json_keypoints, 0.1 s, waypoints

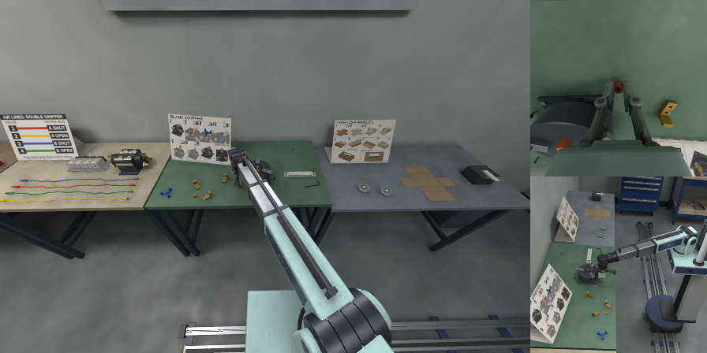R 701 297 37, 0 0 -100, -1 100 0, 14. Base. Head -1 47. Camera 35 169 821, 68 -1 -73, -2 -100 0
{"arm": {"points": [700.4, 296.7, 157.5, 700.8, 280.0, 37.4, 700.5, 314.1, 37.5]}, "base": [0.0, 0.0, 0.000], "head": [-0.016, 0.817]}

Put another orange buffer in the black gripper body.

{"arm": {"points": [724.0, 282.0, 233.4, 729.2, 268.2, 113.4, 719.5, 296.8, 113.5]}, "head": [-0.014, 0.816]}
